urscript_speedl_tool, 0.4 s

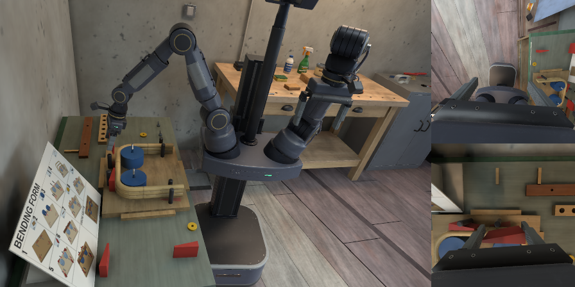R -333 710 1008, -24 97 -9, -35 0 94, 79. L 345 342 713, 0 100 0, -100 0 -9, 110. Base. Camera 1601, 9 54 84, 99 -16 0

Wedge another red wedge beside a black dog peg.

speedl(in_tool([-0.005, 0.000, 0.011, 0.00, 0.00, 0.00]), a=5) # right
rq_move(94) # right
speedl(in_tool([0.000, -0.001, 0.000, 0.00, 0.00, 0.00]), a=5) # left
rq_move(0) # left
set_base([0.000, 0.000, 0.000])
